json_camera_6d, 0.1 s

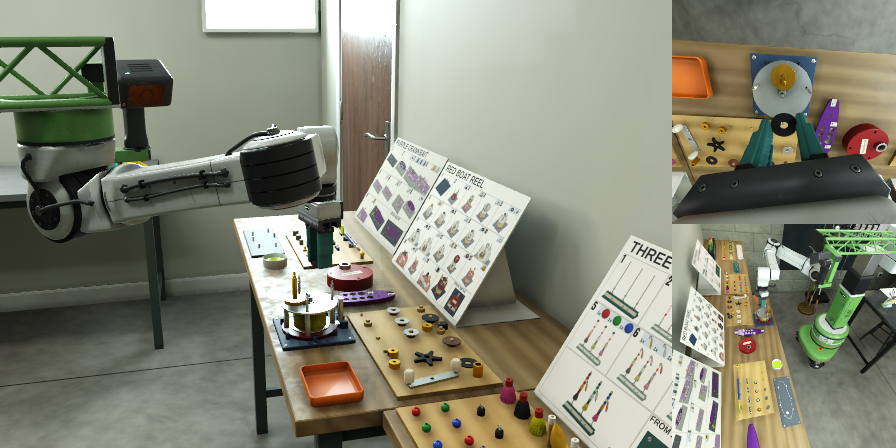R -32 69 1263, 1 96 28, -46 -24 86, 34. Base. Camera 564, -1 -96 -27
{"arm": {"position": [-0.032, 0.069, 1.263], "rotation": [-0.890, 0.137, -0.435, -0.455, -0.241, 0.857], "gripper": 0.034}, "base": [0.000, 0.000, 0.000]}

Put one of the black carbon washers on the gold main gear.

{"arm": {"position": [-0.071, 0.071, 1.250], "rotation": [-0.935, 0.102, -0.340, -0.355, -0.251, 0.900], "gripper": 0.000}, "base": [0.000, 0.000, 0.000]}
